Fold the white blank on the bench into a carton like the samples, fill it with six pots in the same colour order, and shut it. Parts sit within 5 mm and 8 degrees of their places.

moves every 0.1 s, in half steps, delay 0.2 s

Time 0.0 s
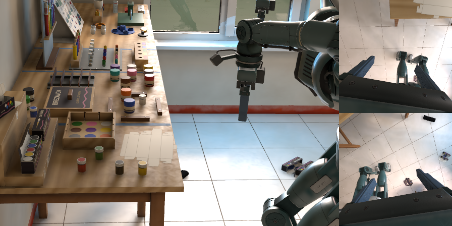C523 R588627734501600500517499599110e655587763 L553640578500600500517501598110e597573518

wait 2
L501500506506496499500
L504500513514490498500e507510491
L506500523523484494500e512514486
L508498533533478492500e517522481
L508492545541470491500e520532476
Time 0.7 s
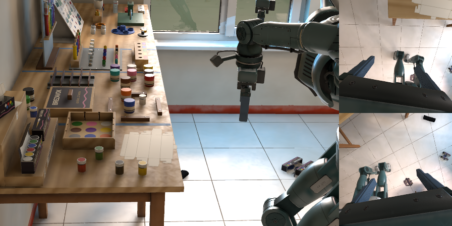C523 R588627734501600500517499599110e655587763 L553640580500600504514496599110e597574517

L508482556551464487500e522540472
L503470564560460482500e521550470
L494456572569454476500e521558468
L486440573576450471500e521568468
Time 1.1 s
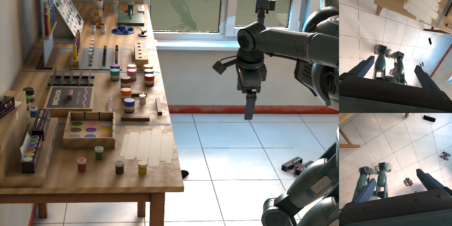C523 R588627734501600500517499599110e655587763 L555637590503592538489463592110e601580512

L478420571583448463500e514576473
L466404563589448454500e506588477
L454394551592450444500e497592482
L441388535596452433500e486600488
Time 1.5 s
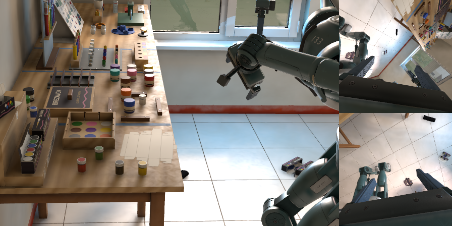C523 R588627734500600500517499599110e655587763 L551623605497557582449429548110e605593506

L428392520596456422500e476604500
L419404510596464410500e460604513
L410430507590474401500e447594523
L405458512585484392500e437588533
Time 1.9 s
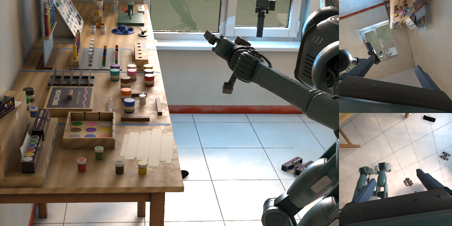C523 R588627734500600500517499599110e655587763 L538601610478497598413456479110e603613504

L404488523574492386500
L406516532561496382500
L414540541549498382500
L430562553537498384500e431522548
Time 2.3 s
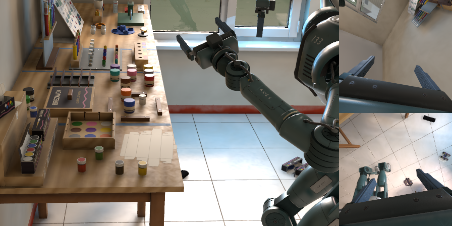C523 R588627734500600501517499599110e655587763 L518595613451470582417546468110e590631510

L452578565527500384500
L479590577515504386500
L506596580504504392500e434484552
L531600576492502398500e438474553
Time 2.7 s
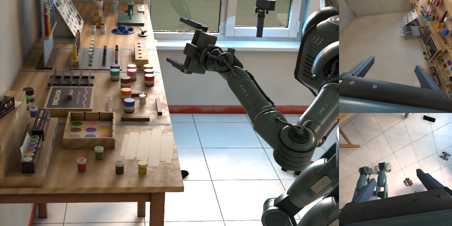C523 R588627734501600501517499599110e655587763 L505608625436497576482598488110e575636520

L552596564484500405500e444470552
L565590550475498413500e448464552
L575584532466494421500e452460551
L577570513462492432500e460456548
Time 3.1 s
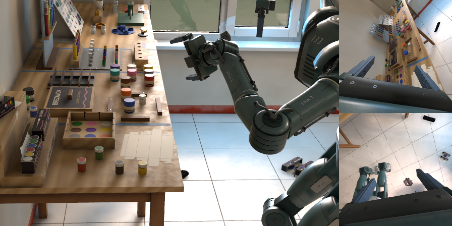C523 R588627734501600501517499599110e655587763 L513629640451543576551584485110e562632531

L577560497457492440500e465452545
L572550483455490449500e470452540
L567538474456490459500e478456534
L560528469457490465500e481460532
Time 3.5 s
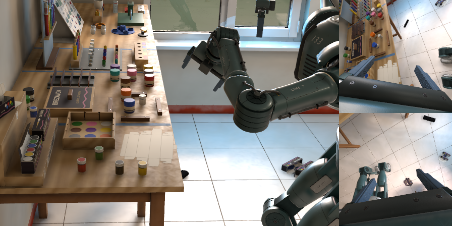C523 R588627734501600501517499599110e655587763 L529643643478579557585544472110e554623541

L549518467461490472500e483462533
L543512466464492478500e489466528
L535506470469494485500e492470522
L526502475474494488500
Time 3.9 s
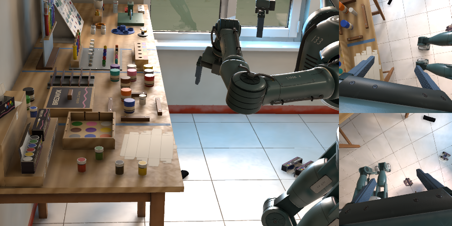C523 R588627734501600500517499599110e655587763 L540647638494594534594516470110e549615548

L517502481480494491500
L510500488487498494500
L505500493
hold
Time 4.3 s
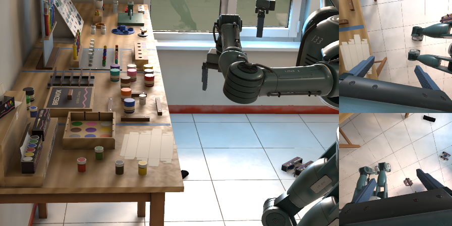C523 R588627734501600500517499599110e655587763 L546648633503599515596501473110e548610552

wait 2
R500500498
R499502494496502501500
R495506485490504502500
R491508473483508505500e500510502
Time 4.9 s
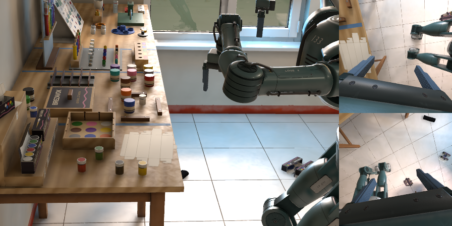C523 R588627734500600500517499599110e655587763 L547648632504599513596500472110e548610552

R487510460475510506500e503514504
R485508446466514506500e499520506
R481506434460518505500e495524509
R477500425454522504500e496530511
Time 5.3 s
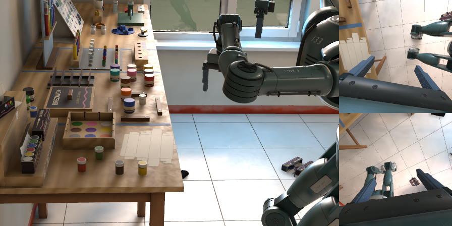C523 R587629730498600492521509597110e656589764 L547648632504599513596500472110e548610552

R475492415446526503500e496536511
R474480409437530499500e492540510
R471466404430534492500e490544512
R469452402424536485500e484546511
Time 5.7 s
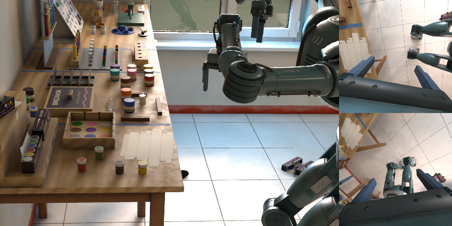C523 R583629716492593463533537587110e654595766 L547648632504599513596500472110e548610552

R468436406419538477500e484552511
R465422417414538470500
R461408426408536459500
R453402441406534447500
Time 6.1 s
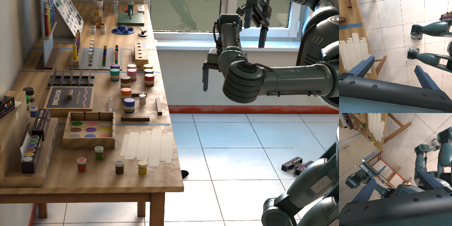C523 R576620693482560422558570540110e652604768 L547648632504599513596500472110e548610552

R448402458404530435500e461560507
R441408476402526426500e462546503
R433422489402522417500e459544499
R426444497405516409500e455548498
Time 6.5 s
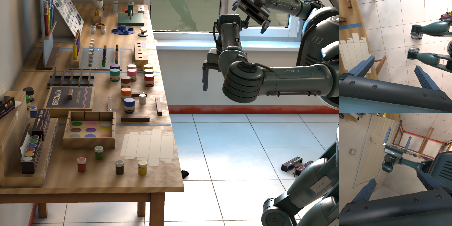C523 R568603681473515405582556486110e645616769 L547648632504599513596500472110e548610552

R419470502408510402500e446544493
R417496502413506397500
R415522501421504394500
R416544498431506396500
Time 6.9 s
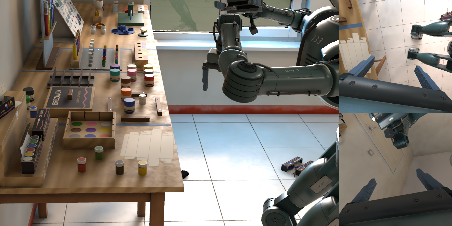C523 R552588679451471418586467461110e636625769 L547648632504599513596500472110e548610552

R420564496442510398500
R430578496452514401500
R443588498463516403500
R461596497473516405500
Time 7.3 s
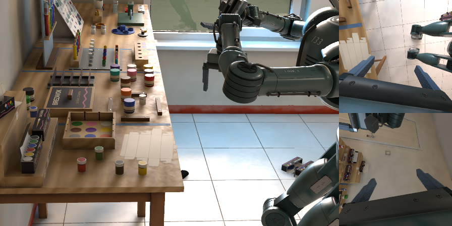C523 R535597678427480435533406492110e624630767 L547648632504599513596500472110e548610552

R483600493482516410500e458480491
R504602489489516413500e458474489
R523598490496514417500e459472487
R537592494502514420500e461470488
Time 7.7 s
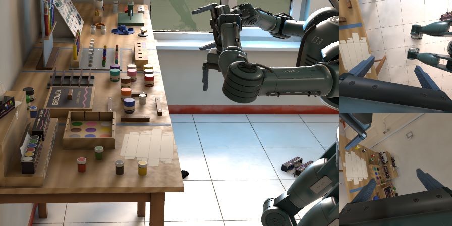C523 R526616677419521445466407514110e614628764 L547648632504599513596500472110e548610552

R551582499509514425500e463470488
R562572504512514429500e467466487
R565558509515512436500e472468489
R566546515519512444500e474472488
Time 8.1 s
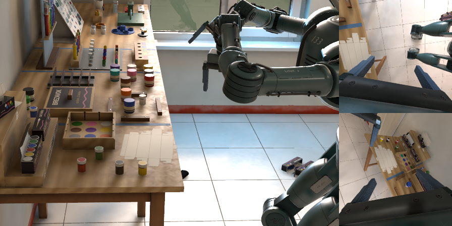C523 R534635676439564453423440520110e607622762 L547648632504599513596500472110e548610552

R566536519521512448500e476470490
R562526520521510456500e480472491
R556516521520508462500e484474491 Le500498500
R548512520519506468500e486478492
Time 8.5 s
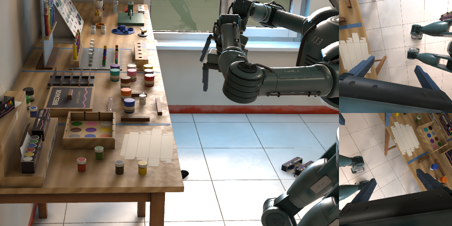C523 R547646679467589468406474523110e601615760 L547648632504599513596500472110e548610552

R540506519516504473500e488478490
R533502517512504478500
R524500512509504484500
R515500507507502491500
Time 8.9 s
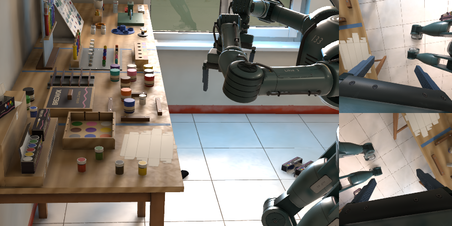C523 R558648683489598481404494526110e599610758 L547648632504599513596500472110e548610552

hold
R502500502502500500500
hold
hold
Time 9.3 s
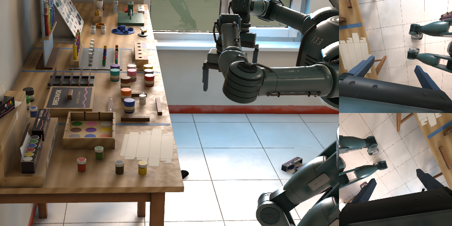C523 R562648685496599486404500527110e598609757 L547648632504599513596500472110e548610552

hold
B504501503
B514503512
B528506524
B543509536
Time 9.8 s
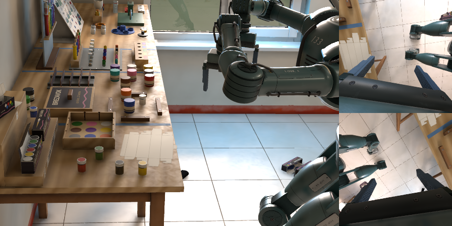C523 R562648685496599487404500527110e597609757 L547648632504599513596500472110e548610552

B553512544
B558514549
R500500498 B559514549
B555513546
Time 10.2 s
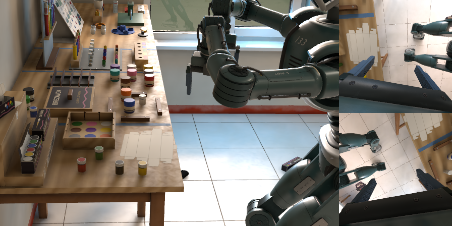C523 R545648678497599486402499520110e570609752 L534648624503599514598500480110e539610543

B545510538
R502498502500500500500 B533507528
R504498501 B518504516
hold
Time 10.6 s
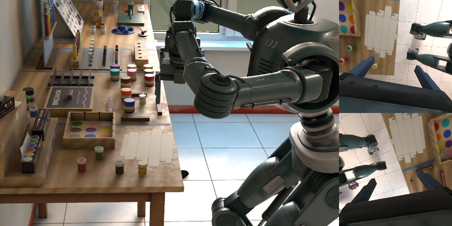C523 R512648660499599486400500505110e531609739 L509648605501599514600499495110e529610528

hold
hold
hold
hold
